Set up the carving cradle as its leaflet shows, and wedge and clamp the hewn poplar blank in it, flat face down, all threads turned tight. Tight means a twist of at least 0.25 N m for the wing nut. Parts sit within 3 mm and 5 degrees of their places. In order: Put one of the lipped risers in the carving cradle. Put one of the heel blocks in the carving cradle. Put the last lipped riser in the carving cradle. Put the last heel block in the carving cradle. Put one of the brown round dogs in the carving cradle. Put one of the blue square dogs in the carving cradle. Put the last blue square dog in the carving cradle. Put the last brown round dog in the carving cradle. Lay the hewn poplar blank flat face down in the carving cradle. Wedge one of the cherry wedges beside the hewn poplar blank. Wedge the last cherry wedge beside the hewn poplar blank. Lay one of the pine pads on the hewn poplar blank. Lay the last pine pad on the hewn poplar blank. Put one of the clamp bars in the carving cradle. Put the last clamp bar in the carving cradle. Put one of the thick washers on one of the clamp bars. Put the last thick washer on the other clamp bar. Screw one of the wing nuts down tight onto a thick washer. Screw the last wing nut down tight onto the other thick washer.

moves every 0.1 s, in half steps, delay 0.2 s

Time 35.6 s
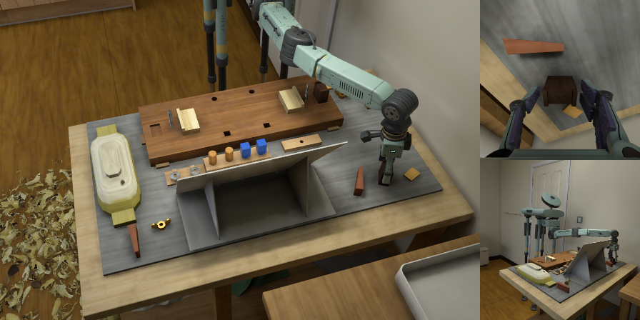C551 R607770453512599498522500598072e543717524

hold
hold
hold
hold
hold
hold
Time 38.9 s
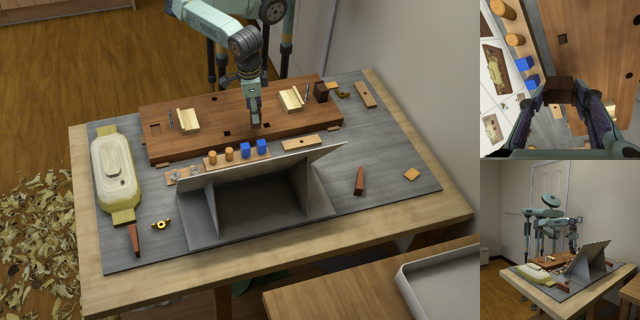C551 R509747490513599500495500600051e456703564

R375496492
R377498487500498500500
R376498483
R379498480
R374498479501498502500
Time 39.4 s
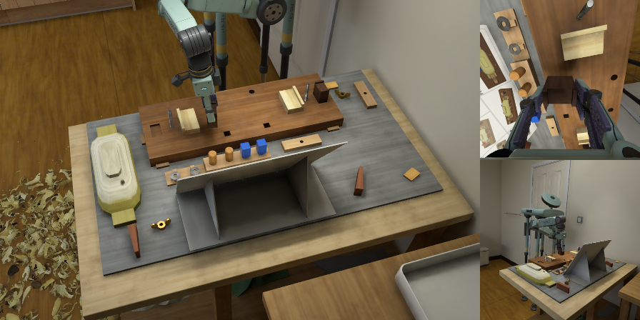C551 R476746489513599501492500600051e449706574

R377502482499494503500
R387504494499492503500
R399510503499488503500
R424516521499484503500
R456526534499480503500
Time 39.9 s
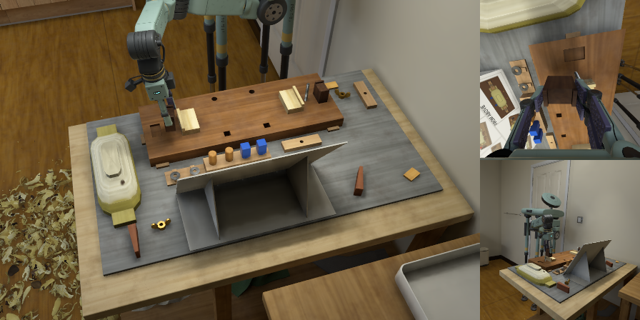C551 R445746486513599502487500599051e449709572

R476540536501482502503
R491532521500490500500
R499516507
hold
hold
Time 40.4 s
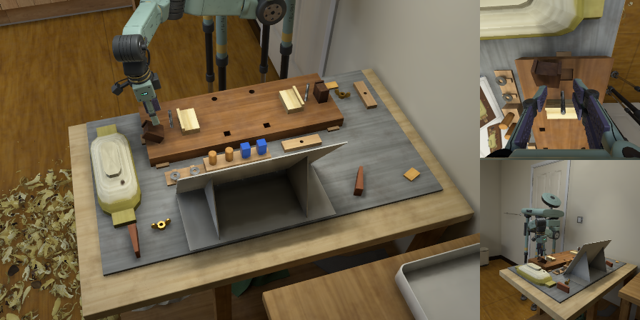C551 R437753492512599503475500597046e446712577

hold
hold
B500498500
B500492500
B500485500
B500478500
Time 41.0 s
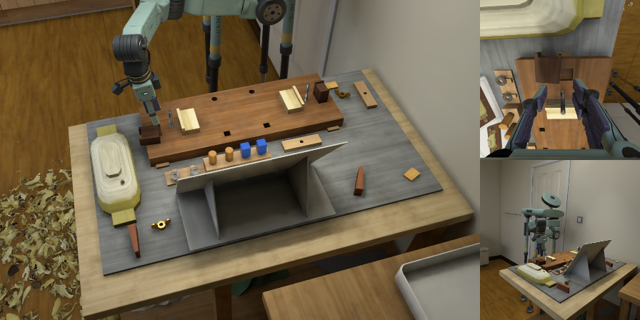C551 R436753492511599503475500597046e445712577

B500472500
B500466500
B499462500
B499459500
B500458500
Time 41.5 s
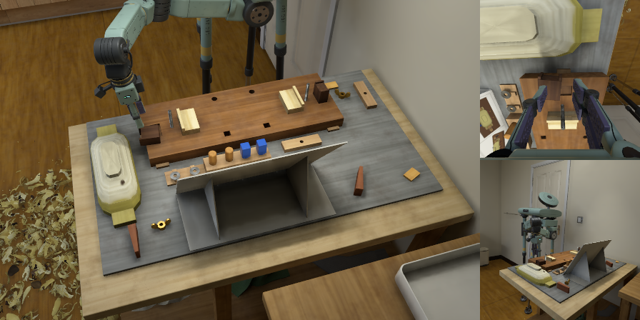C551 R423753489511599503475500597046e434712574

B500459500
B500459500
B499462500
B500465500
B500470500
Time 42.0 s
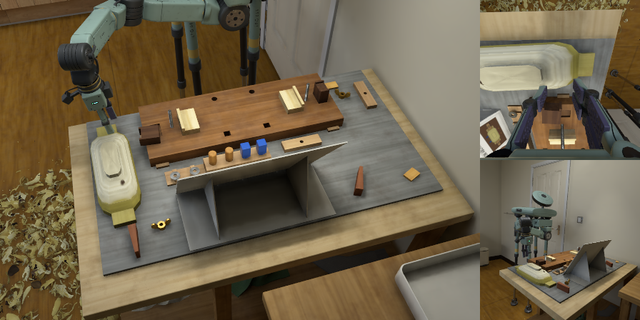C551 R404753484512599503475500597046e413712568

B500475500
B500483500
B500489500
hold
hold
